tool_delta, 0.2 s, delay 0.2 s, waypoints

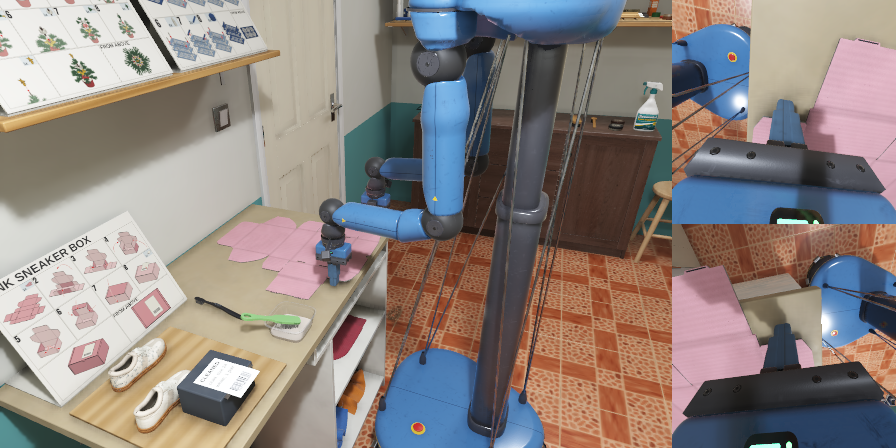R 119 785 1511, 1 100 3, 92 0 -39, 0. L -30 785 1162, -1 100 -3, -92 0 40, 0. Base. Camera 807, -1 46 89, 100 3 0

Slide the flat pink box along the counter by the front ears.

R492500499500496500501 L492500499500496501500 B500499500
